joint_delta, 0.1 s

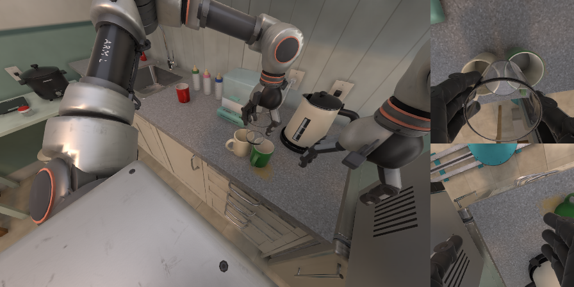R joints 140 21 -108 125 131 -69 14, 405 -54 219, 0 0 -100, 26 97 0, 103, tips 0 -62 145, 23 60 147, 0 59 146, -23 60 147. L joints -48 147 50 99 -58 73 -56, 508 178 176, 0 0 -100, -26 -97 0, 69, tips 0 45 145, 23 -35 146, 0 -42 147, -23 -37 147. Torso joints 679. Base. Camera 111 50 498, 53 43 -73, 63 -78 0

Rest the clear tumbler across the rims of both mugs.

R501501500501500500501501t500500500i500500500m500500500r500500500 L495499495507493488504485t500482498i500507499m500514499r500510499 B500500500
